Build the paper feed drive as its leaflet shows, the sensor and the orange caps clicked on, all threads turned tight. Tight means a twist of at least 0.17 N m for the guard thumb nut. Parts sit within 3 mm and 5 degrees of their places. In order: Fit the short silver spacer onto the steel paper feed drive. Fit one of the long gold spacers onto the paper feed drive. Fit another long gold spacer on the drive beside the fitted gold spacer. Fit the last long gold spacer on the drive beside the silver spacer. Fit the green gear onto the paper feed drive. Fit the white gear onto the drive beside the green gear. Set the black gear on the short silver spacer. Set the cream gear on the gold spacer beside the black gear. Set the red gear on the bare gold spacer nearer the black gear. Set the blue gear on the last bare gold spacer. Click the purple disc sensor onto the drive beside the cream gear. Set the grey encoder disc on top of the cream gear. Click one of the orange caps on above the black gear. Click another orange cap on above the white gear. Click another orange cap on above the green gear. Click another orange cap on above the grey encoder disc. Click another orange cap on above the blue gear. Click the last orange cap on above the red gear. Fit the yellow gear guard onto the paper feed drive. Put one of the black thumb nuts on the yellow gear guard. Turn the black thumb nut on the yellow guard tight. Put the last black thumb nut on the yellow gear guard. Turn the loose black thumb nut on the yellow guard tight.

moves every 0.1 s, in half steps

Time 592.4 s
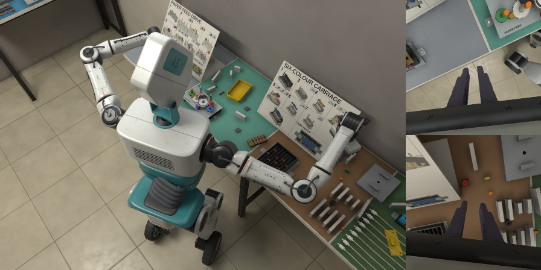C555 R626809425506600504534501406027e573773374 L431807555500600500539500408019e362742525

R561536427491502516500
R546558446494502509500
R530570467
R517558482
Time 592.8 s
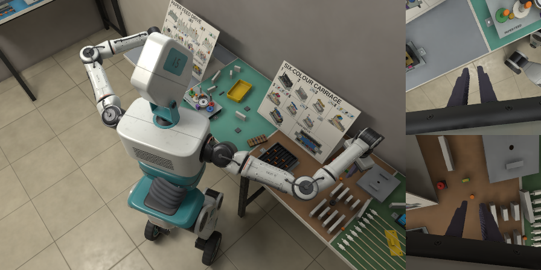C555 R634822414499600500533501406027e574771375 L431807555500600500539500408019e362742525

R507538494e494512493
R502518502e498512498
hold
hold
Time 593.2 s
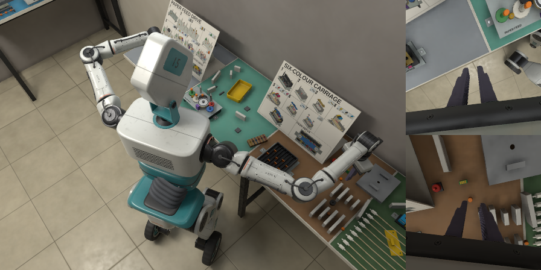C555 R635825414500600500533500406027e573773374 L431807555500600500539500408019e362742525

hold
R500508502
R499518504
R498530509
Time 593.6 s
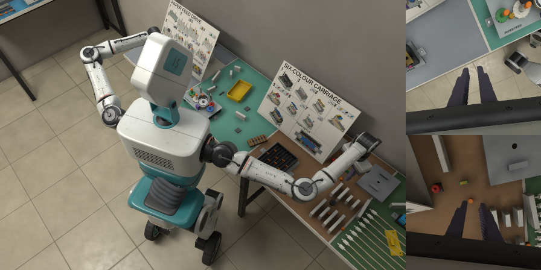C555 R635827415500600500533500406027e573773374 L431807555500600500539500408019e362742525

R498542511
R500542508
R501538504
R500528502
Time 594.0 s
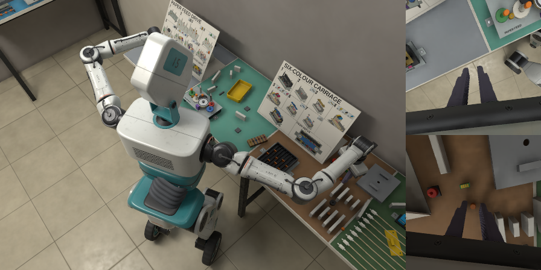C555 R635837416500600500533500406027e573773374 L431807555500600500539500408019e362742525

R500518500
R500508500
hold
hold
R500500500500500500473
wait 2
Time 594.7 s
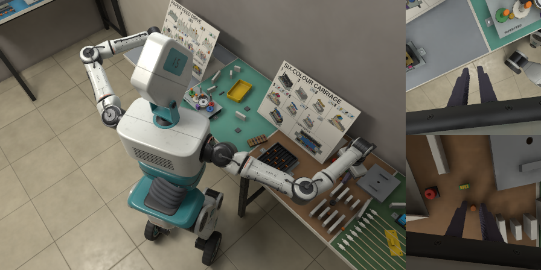C555 R635839416500600500533500406027e573773374 L431807555500600500539500408019e362742525

hold
hold
hold
hold
hold
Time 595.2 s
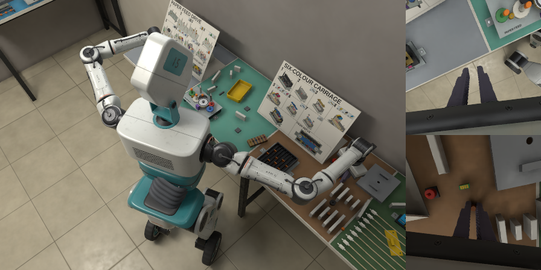C555 R635839416500600500533500406012e573773374 L431807555500600500539500408019e362742525

R500486500
R500468500
R498444500
R496422503
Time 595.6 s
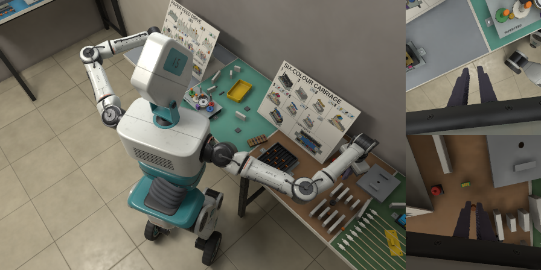C555 R634829416500600500533500406012e573772374 L431807555500600500539500408019e362742525

R482408514
R466410525e504498511
R445430540e501502504
R425456552e500502500
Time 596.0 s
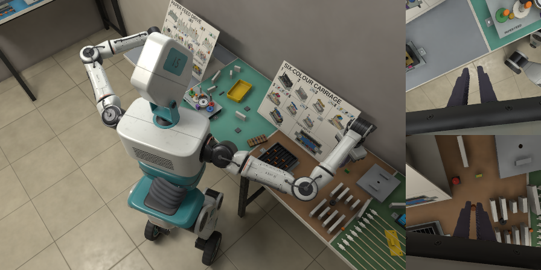C555 R627813422501600500533500406012e574772375 L431807555500600500539500408019e362742525

R414480560
R411494565
R411502563
R409502563
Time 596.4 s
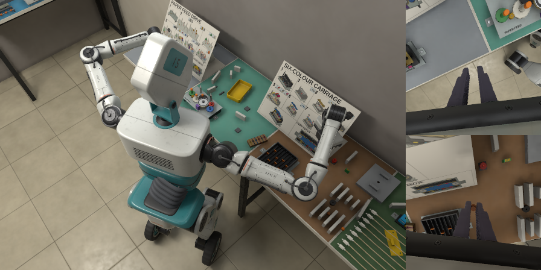C555 R606810437501600499533499406012e574771375 L431807555500600500539500408019e362742525

R409502565
R409502565
R409504565
R409502565
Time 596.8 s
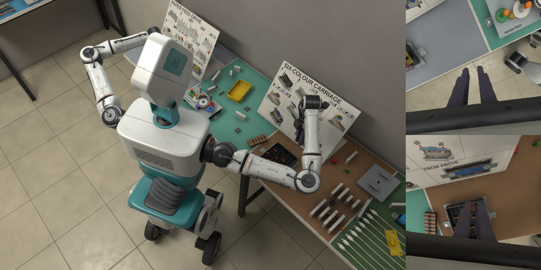C555 R589810449501600499533499406012e576767379 L431807555500600500539500408019e362742525

R407502566
R407502566e514456548
R409502565e513446556
R409502565e511442563
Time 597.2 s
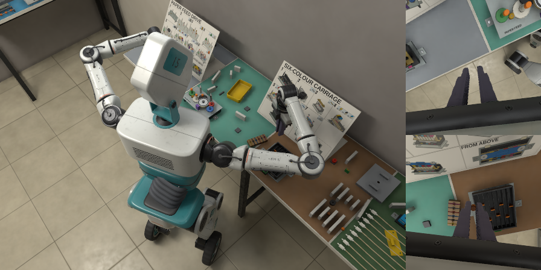C555 R567810465501600499533499406012e579757390 L431807555500600500539500408019e362742525

R409502565
R409502565
R409502565
R407502566e488448590
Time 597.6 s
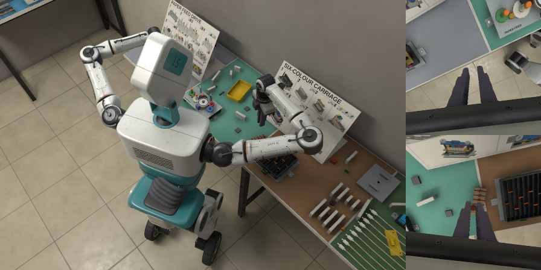C555 R547810478501600499533499406012e580744409 L431807555500600500539500408019e362742525

R407502566e478448594
R409502565e470456596
R409502565e464464597
R409502565
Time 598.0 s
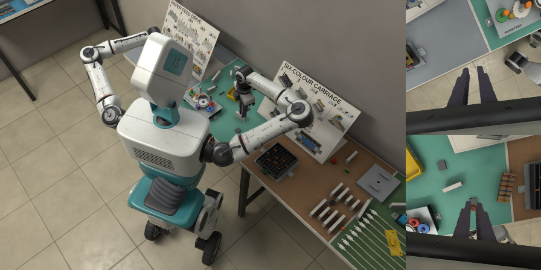C555 R527810492501600499533499406012e573734431 L431807555500600500539500408019e362742525

R409500565
R409502565
R409502565
R409502565
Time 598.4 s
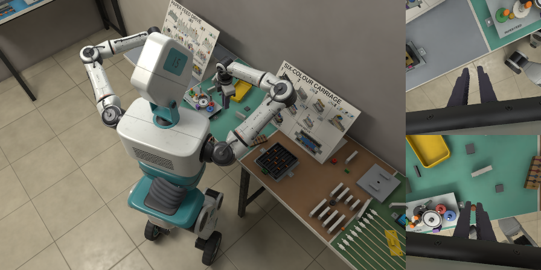C555 R507810506501600499533499406012e560730451 L431807555500600500539500408019e362742525

R409500565e428492576
R411502565e424496568
R417504562
R427508553
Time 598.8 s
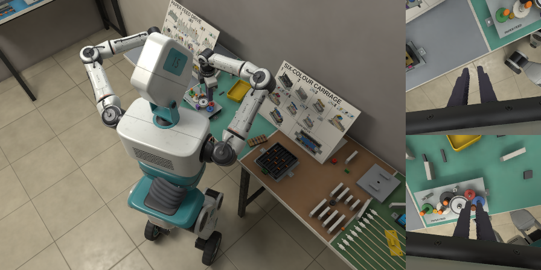C555 R488811520501600499533499406012e543730467 L431807555500600500539500408019e362742525

R450510537
R472512522
R488508511
hold
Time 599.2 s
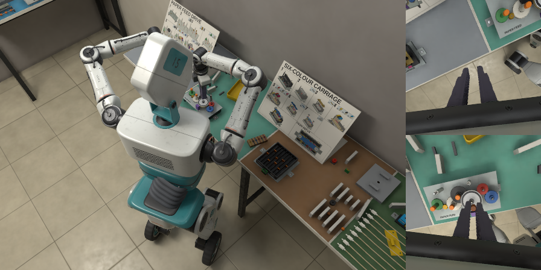C555 R483813524500600500533500406012e536732473 L431807555500600500539500408019e362742525

hold
hold
R497502505
R495506507
R496516503
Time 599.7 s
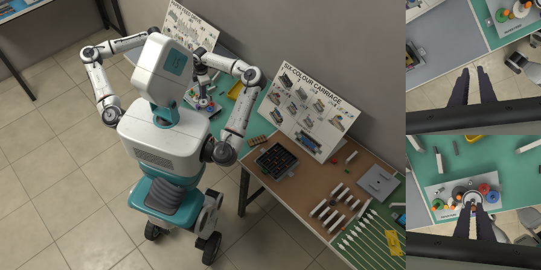C555 R482813524500600500533500406012e535732473 L431807555500600500539500408019e362742525

R498524500
R500528500
R500526500
R500520500
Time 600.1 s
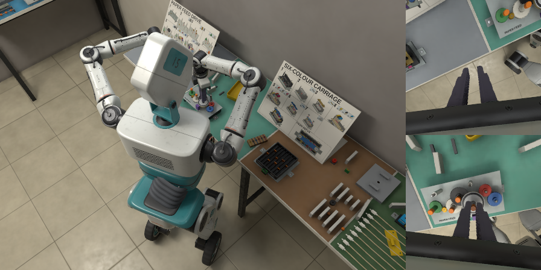C555 R482819524500600500533500406012e535735474 L431807555500600500539500408019e362742525

R500514500
R500512500
R500510500
R500506500
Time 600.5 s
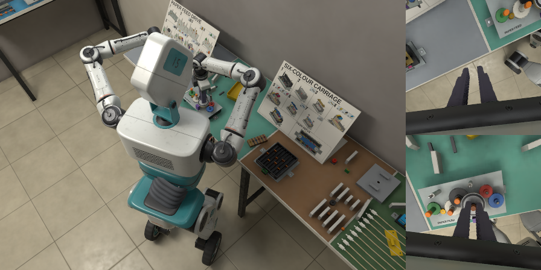C555 R482821524500600500533500406012e535736475 L431807555500600500539500408019e362742525

hold
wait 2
R500508500
R500514500
R500518500
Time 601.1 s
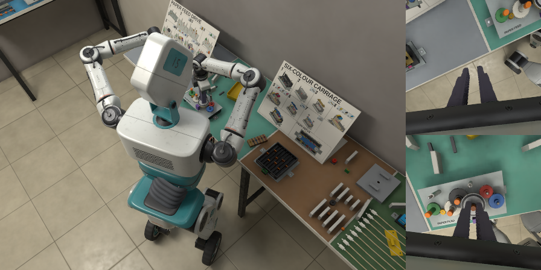C555 R482822525500600500533500406012e535736475 L431807555500600500539500408019e362742525

R500522500
hold
hold
R500514500
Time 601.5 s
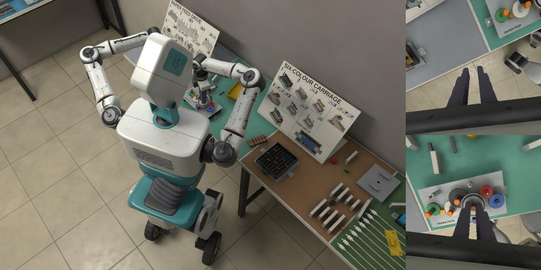C555 R482822525500600500533500406012e535736475 L431807555500600500539500408019e362742525

R500508500
R500500500
R500494500
R500492500
hold
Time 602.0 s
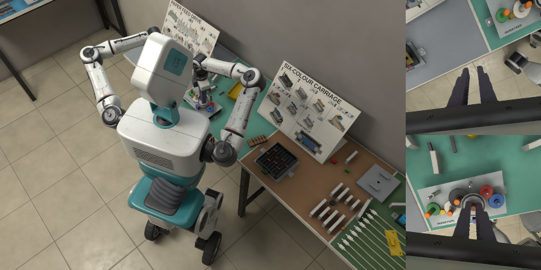C555 R482822525500600500533500406012e535736475 L431807556500600500539500408019e362742525

hold
R500492500500500500510
R500492500500500500507
hold
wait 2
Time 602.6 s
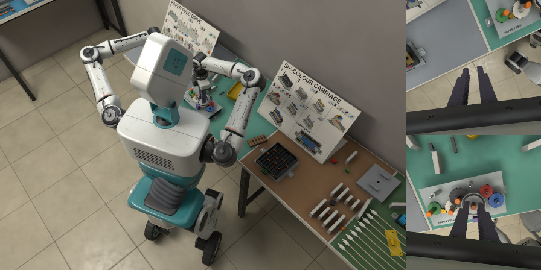C555 R482821525500600500533500406019e535736475 L431807555500600500539500408019e362742525

hold
R502496498
R502484498
R514468487500500500508
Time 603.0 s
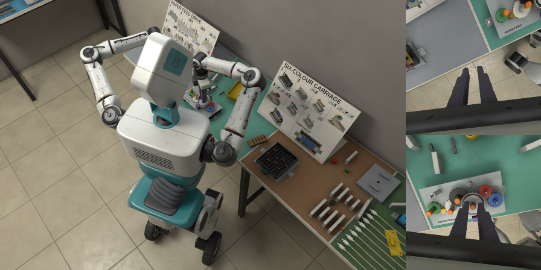C555 R482819524500600500533500406019e536735474 L431807555500600500539500408019e362742525

R532456467500502500500
R553460449500508500500
R568476433500514500500
R575490426500518500500
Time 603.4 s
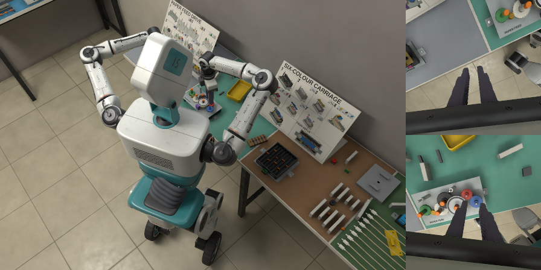C555 R493811514500600501527501404027e547729464 L431807555500600500539500408019e362742525

R576496423498518500500
R578500423498518500500e563492420
R578502423498518500500
R578502423498518498500
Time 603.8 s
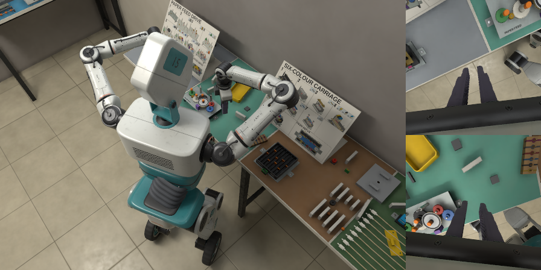C555 R508811500500600501516501401027e563728445 L431807555500600500539500408019e362742525

R578502423498520498500
R578500423498520498500
R578500421498518498500
R580502423498518498500
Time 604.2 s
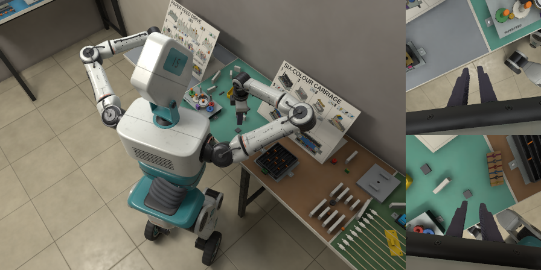C555 R527811481500600501500501400027e575734422 L431807555500600500539500408019e362742525

R580502423498518498500
R580500423498518498500
R578500421498518498500
R576502421498518498500
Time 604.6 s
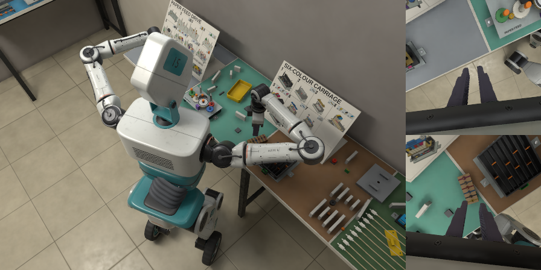C555 R544811464500600502486501401027e580750397 L431807555500600500539500408019e362742525

R576502419498518498500
R573500418498518498500
R573500416496518499500
R571502416496518499500
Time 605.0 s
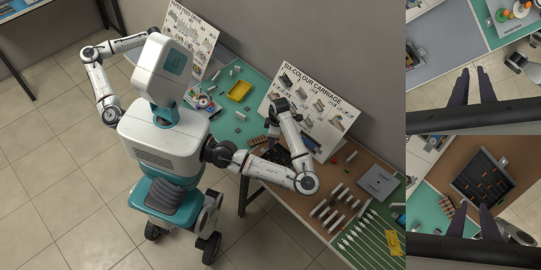C555 R560811446499600501473501404027e575771377 L431807555500600500539500408019e362742525

R565502420498518498500e456540431
R563502418498518498500e450508426
R564500412496518499500e449496431
R565500409498518498500e447494437
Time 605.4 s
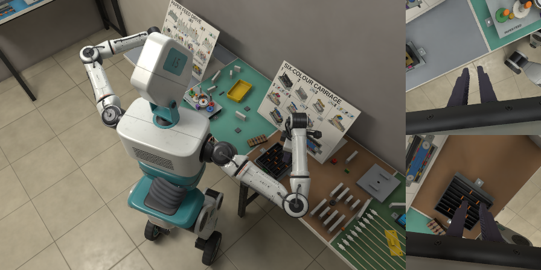C555 R574811428499600501460501408027e564777361 L431807555500600500539500408019e362742525

R565500409498518498500e445486438
R563500408498518498500e446472446
R563500410498518498500e450460453
R563500410498518498500e453452458
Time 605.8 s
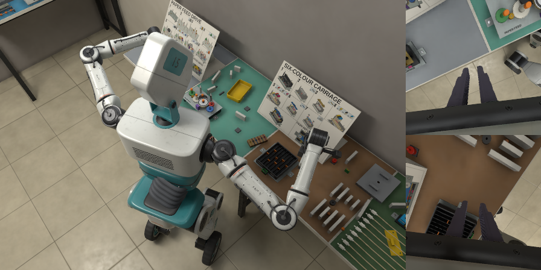C555 R588811408499600501448500415027e552771348 L431807555500600500539500408019e362742525

R565500409498518498500e458444466
R563500410500518498500e465436478
R563500410500518498500e471430486
R565500409498518498500e485454495
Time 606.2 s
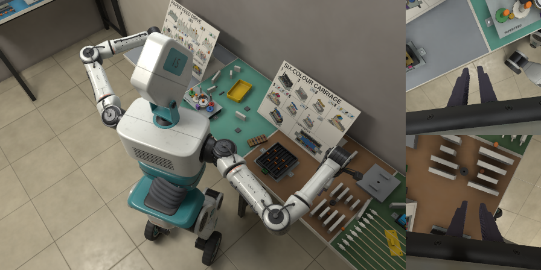C555 R602811389499600501437500423027e544758343 L431807555500600500539500408019e362742525

R566500411500518498500e500482502
R564506412500520498500e507496505
R562516412498518498500e514498509
R555532420498516498500e518506511
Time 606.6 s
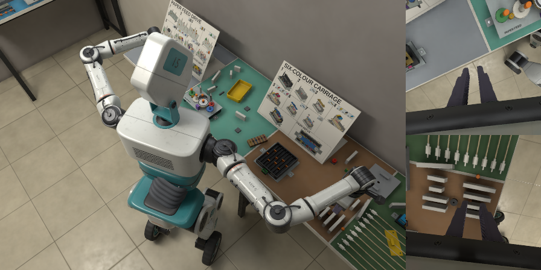C555 R615812369499600501426500432027e546756344 L431807555500600500539500408019e362742525

R545552440e516516509
R529562462
R514550481498502498500
R505530495
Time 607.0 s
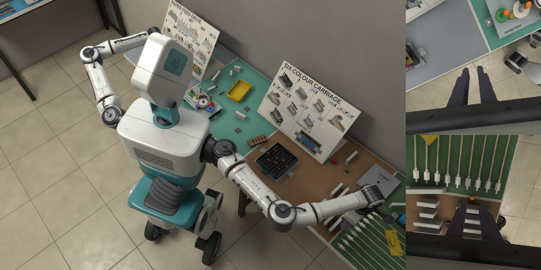C555 R622823360500600501424500436027e549759346 L431807555500600500539500408019e362742524

R502514500
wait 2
R500500500500500500540
R500500500500500500540
R500500500500500500540
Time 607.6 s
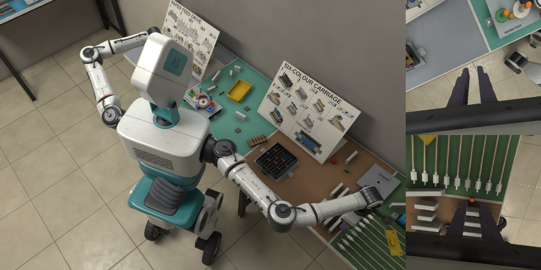C555 R622825360500600500423500436027e549759346 L431807555500600500539500408019e362742525

R500500500500500500540
R500500500500500500540
R500500500500500500538
hold
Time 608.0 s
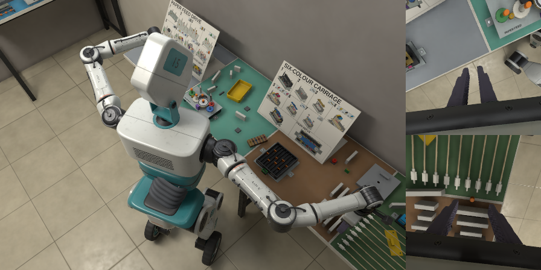C555 R622825360500600500423500436067e549759346 L431807555500600500539500408019e362742525

hold
hold
hold
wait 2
R502508502500500500460
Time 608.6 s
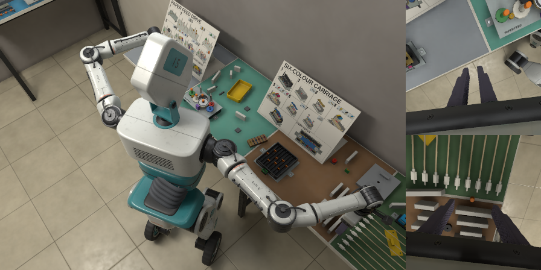C555 R622825360500600500423500436083e549759346 L431807555500600500539500408019e362742525

R502518502500500500460
R503530504500500500460
R503540505
R503542504500500500467
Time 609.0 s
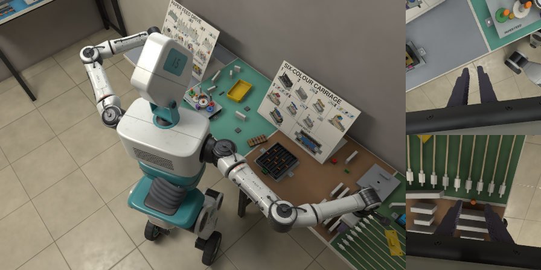C555 R623832361500600500423500436043e549761346 L431807555500600500539500408019e362742525

R500536502e500514500
R500526500e498516498
R500518500
hold
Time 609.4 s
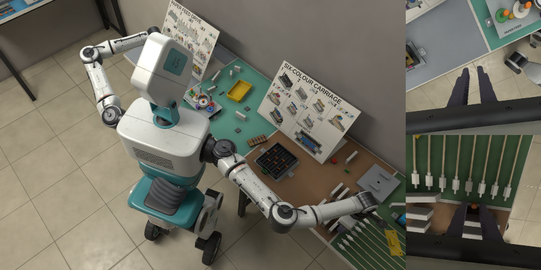C555 R623838361500600500423500436027e550763346 L431807555500600500539500408019e362742525

hold
R500500500500500500473
R500500498
hold
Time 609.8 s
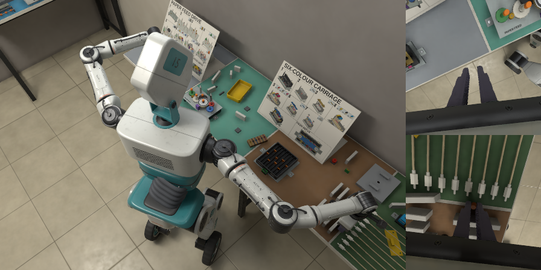C555 R623838361500600500423500436011e550763346 L431807555500600500539500408019e362742525

hold
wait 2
R500488500
R500472500
R498446500
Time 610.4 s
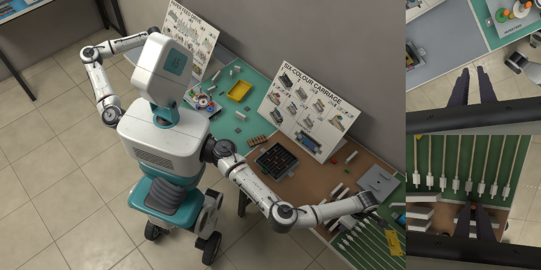C555 R623835361500600500423500436011e550762346 L431807555500600500539500408019e362742525

R496424503
R489410515e493480497
R477410529500498500500
R459428549502496502500
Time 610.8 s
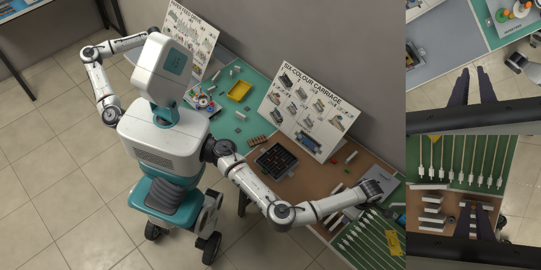C555 R620817364501600500424501435011e548757345 L431807555500600500539500408019e362742525

R442452567503494504500
R434476577503492505500
R431492581505492505500e486508491
R429498584505492505500
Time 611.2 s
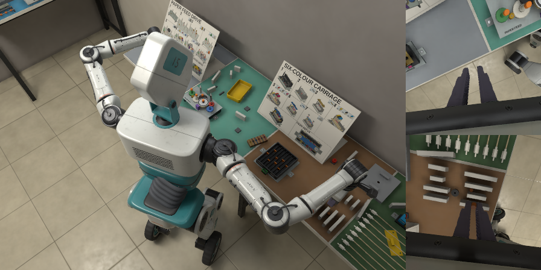C555 R607810380499600502427500431011e543756343 L431807555500600500539500408019e362742525

R429500584505492505500
R427502584505490505500
R427502584505490505500e507506505
R430502586505492505500e516510509
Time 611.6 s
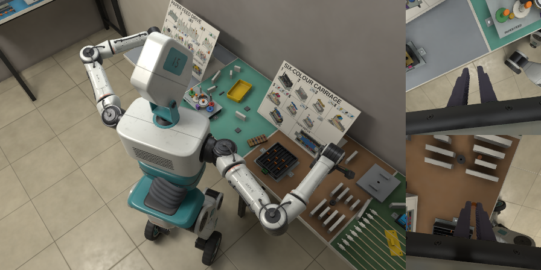C555 R591810397496600504432500427011e542756342 L431807555500600500539500408019e362742525

R430502586505492505500e523508514
R428500586505492505500e528504517
R427500584505492505500e533500522
R429502584506492507500e540500529
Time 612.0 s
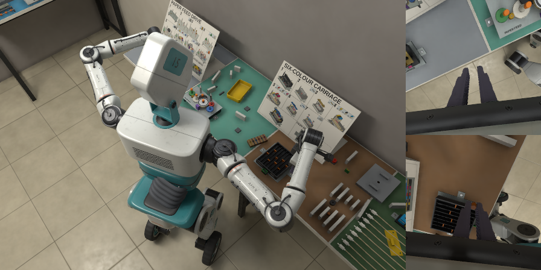C555 R577810413494600506436500423011e548757345 L431807555500600500539500408019e362742525

R429502584506492507500e548502537
R429500584503490505500e559506547
R427500584503490505500e562506557
R427500584505492505500e564510565
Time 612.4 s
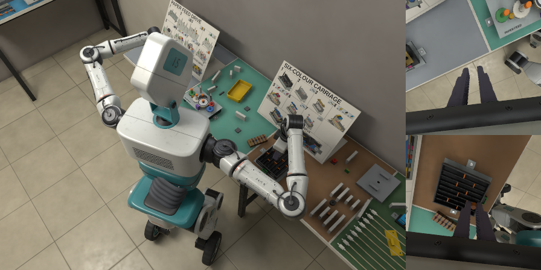C555 R560810434490599507442500419011e560758356 L431807555500600500539500408019e362742525

R429500584505492505500e566516576
R431500583505492505500
R429500582503492505500
R429498582503492505500
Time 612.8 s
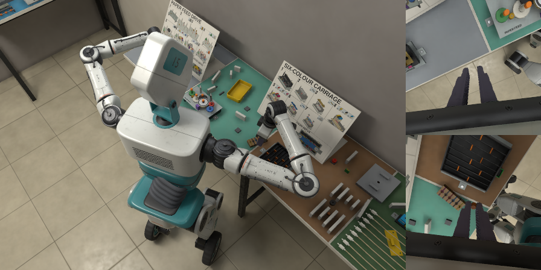C555 R546810450487599509446500416011e575761376 L431807555500600500539500408019e362742525

R429500582503492505500
R431500581503492505500
R431500581505492503500
R429500582505492503500
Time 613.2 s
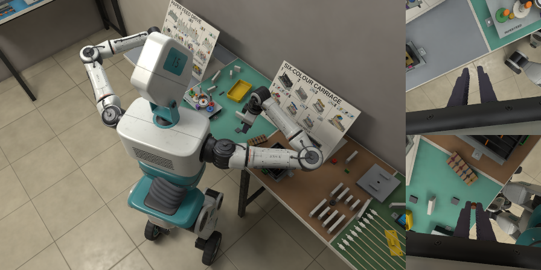C555 R528810470483598509452500412011e582766406 L431807555500600500539500408019e362742525

R429498582503490505500
R431498581503492505500
R431500581503492505500
R431500581505492505500
